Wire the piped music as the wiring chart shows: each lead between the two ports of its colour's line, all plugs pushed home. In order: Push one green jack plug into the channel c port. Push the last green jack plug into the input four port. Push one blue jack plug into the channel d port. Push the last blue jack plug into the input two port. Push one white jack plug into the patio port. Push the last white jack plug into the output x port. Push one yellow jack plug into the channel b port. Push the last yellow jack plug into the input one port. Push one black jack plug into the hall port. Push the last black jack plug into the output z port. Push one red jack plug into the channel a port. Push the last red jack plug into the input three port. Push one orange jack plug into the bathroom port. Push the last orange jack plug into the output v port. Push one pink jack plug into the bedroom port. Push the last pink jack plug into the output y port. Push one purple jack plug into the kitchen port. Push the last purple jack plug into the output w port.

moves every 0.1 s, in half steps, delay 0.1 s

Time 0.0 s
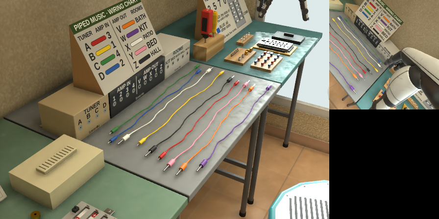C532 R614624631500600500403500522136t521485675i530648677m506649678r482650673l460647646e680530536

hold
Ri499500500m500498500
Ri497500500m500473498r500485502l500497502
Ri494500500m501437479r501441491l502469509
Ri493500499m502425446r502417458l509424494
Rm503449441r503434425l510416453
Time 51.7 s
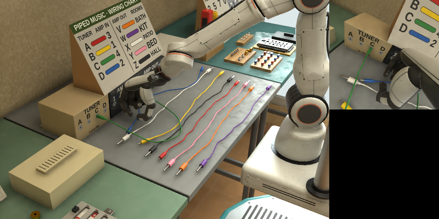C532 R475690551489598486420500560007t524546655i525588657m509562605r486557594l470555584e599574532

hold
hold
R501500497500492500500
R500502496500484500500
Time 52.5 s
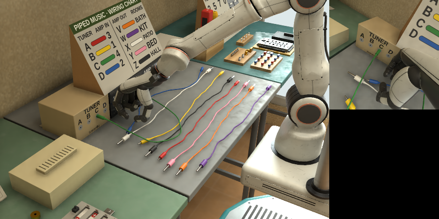C532 R473691548493598484410500543007t524546655i525588657m509562605r486557594l470555584e597574533

R497504492500476500500
R495508489498476501500
R494516487498480501500i499500500
R495526484
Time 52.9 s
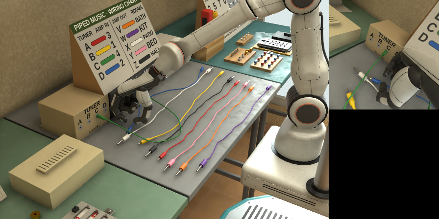C532 R472693546496599483404500527007t524546655i526587657m508562606r486557594l470555584e594575534

R497532483
R499526491
R502516499
R503508501
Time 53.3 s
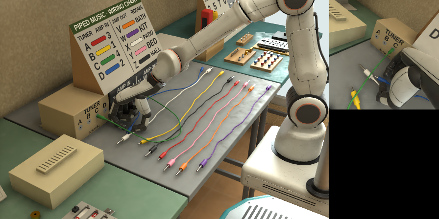C532 R472699544496598483403501526008t525546654i525587657m508562606r486557594l470555584e590576535

hold
Rt499499501i500495500
hold
Ri501494500
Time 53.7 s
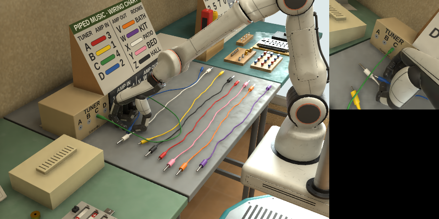C532 R472699544496598483403500526006t525546654i525585657m508562605r486557594l470555584e590576535

Ri501494500
Ri501494500
Ri500494499
Ri500494499
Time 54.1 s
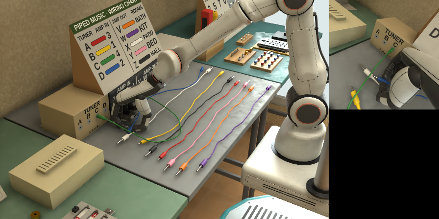C532 R472699544496598483403501526003t525546654i526578657m508562605r486557594l470555584e590576535

Ri501494499
Ri501495499
Rt499501501i500499500
Rt500505500i500497498m500500499r500501499l500500499
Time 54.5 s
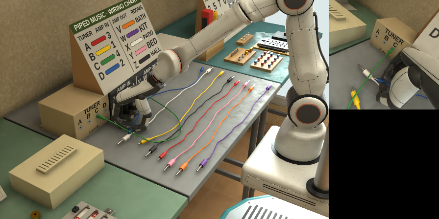C532 R472699544496598483403501526001t525546654i527574657m508562605r486557594l470555584e590576535

Rt500506500i501496498m500500496r500501496l500501497
Ri501496498m500500495r500500496l501500496
Rt500505499m500500495r499500496l501501496
Ri500496498m500500496r499501497l500501497
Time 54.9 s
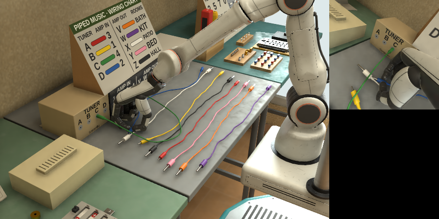C532 R472699544496598483403501526000t525547654i527573657m509562601r486557590l470556581e590576535

Rt500505499r500501497
Rm500500498r500501498
hold
R501500502
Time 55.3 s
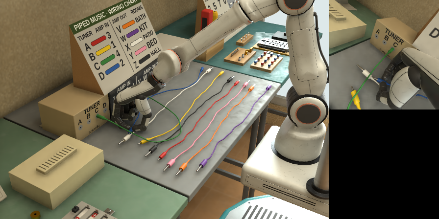C532 R472699544496598483403501526000t525547654i527573657m509562597r486558587l469557578e590576535

hold
R500500500
Rt500506498i501495497m500500499r500501498l501500499
R501498502t500507498i501494497m500500498l501501498
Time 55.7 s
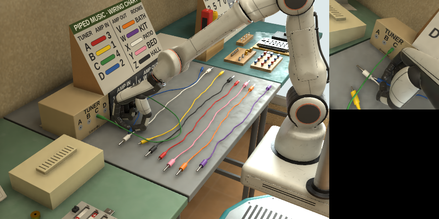C532 R472699544496598483403500526000t525548654i527573657m509562597r486559586l470557578e590576535

Rt500508498m500501497r500501497l500501497
Ri501493496m500501497r499501497
Rt501509497i502492495m500501497r499501497l500501498
Ri502491495m500500497r500501497l500501498
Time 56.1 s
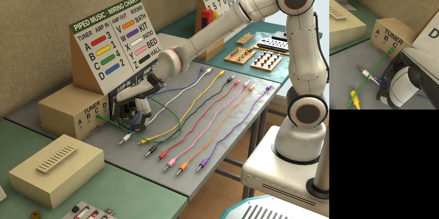C532 R472698544496598483403500526000t525548655i527574657m509563594r486560583l469558575e590576535

hold
Rt500509497m500500497r500501498l501500498
hold
Rm500501499l500500499
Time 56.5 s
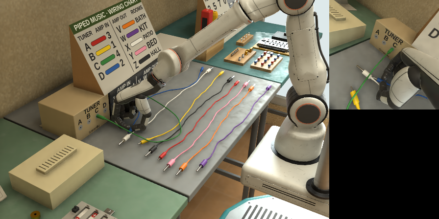C532 R472698544496598483403500526000t525549655i527573657m509563589r486561580l469559573e590576535

Rt500508497i501494496m500500502r500500501l500500501
Rt500503498i500503498m500499508r500499502l502497504
Rt499499499i498511499m500499512r500499508l502496508
Rt500497500i498513500m500499506r500497511l500498506
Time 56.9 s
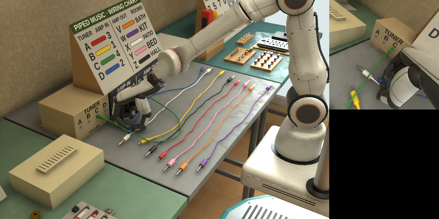C532 R472698544496598483403500526000t525550654i527576656m509563595r486560582l470557575e590576535

Rm500500503l500499504
Rt499497501m500500503r500498505l500500502
Rt500497501r500500503l501500502
Rt499498501i500499500m500500503l501500503
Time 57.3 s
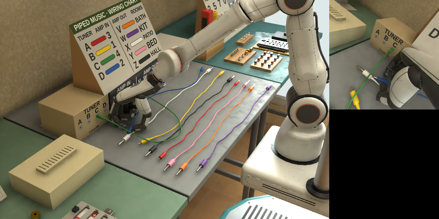C532 R472698544496598483403500526007t524546654i525588657m509562602r486557593l469555582e590576535

R502498499m500500503
Rl500500502
R505494497501496502500
R510488496501492502500
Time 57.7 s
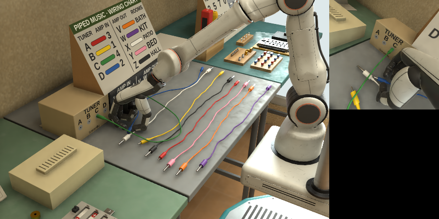C532 R472698544496598483403500525008t524545655i525587657m509562605r486557594l470555584e591576535

R511496498500494500500
R507512500t501501500
R504516500
R502508499498498501500
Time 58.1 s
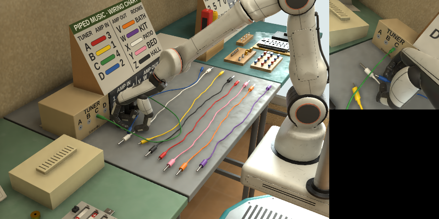C532 R473699544496598483403500522007t524546654i525587657m509562605r486557594l469555584e591575535

Rt500499501i500496500
R500504500500500500500t500499501i501495500
Ri501494500
Ri501494500
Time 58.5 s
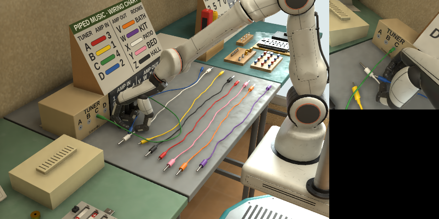C532 R473699544496598483402500522005t525545654i526582657m509562605r486557594l469555584e591575535

Ri500494500
Ri500494500
Ri501494499
Rt499501501i500498499
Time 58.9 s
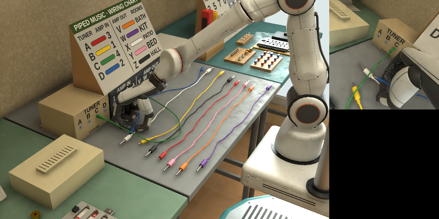C532 R473699544496598483402500522002t525545654i526576658m509562605r486557594l469555584e591575535

Rt500505500i501497498m499500499r500500498l501500499
Rt500506499i501497498m500500496r500500496l501501497
Rm500500495r500500496l501501496
Ri500497499m500500495r500500496l500501497
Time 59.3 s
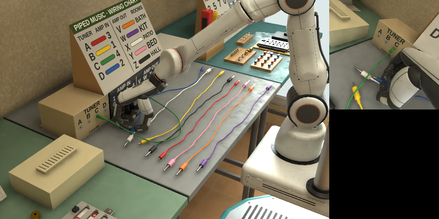C532 R473699544496598483402500522000t525548653i527574656m509562602r486557591l470556582e591575535

Rt500505499i500496498m500500496r500501496l500501497
Rm500500496r500501496l500501497
Rt500506499i501495498m500500496r500501496l500501497
R500498500i501494497
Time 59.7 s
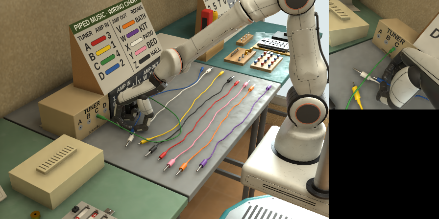C532 R473699544496598483402500522000t525548654i527574656m509562596r486558586l469557577e591575535

R502482503500502500500t500508498r499501498
R504468507500506500500i501492496
R507464503500512500500t501509497
R506468499500518500500i502491495m500500499l501500499
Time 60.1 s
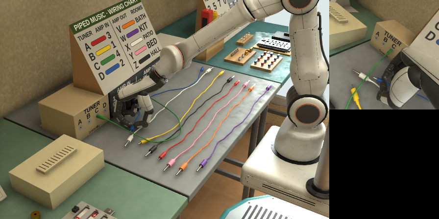C532 R474694544496598483403500525000t524549654i526574657m509562595r486559584l469558576e593575534

R506474499499522498500t501510496i502490494r500501499
R504474500499524498500
R506478499501526497500t501511495i502489493m500501498r500501498l500501499
R505480497502528499500
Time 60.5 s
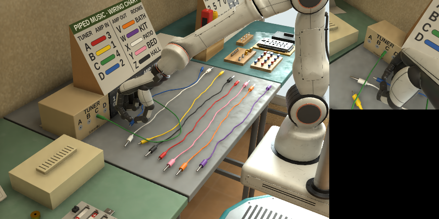C532 R475689544493598483410501543000t524549655i526574657m509563593r486560583l469558575e600574532

R505482497500528500500t501512495i502488493m500501498r500501498l500501498
R507482496499526498500
R507478493499536498500t502514494i503487492m500500498r500501498
R509476492500548496500
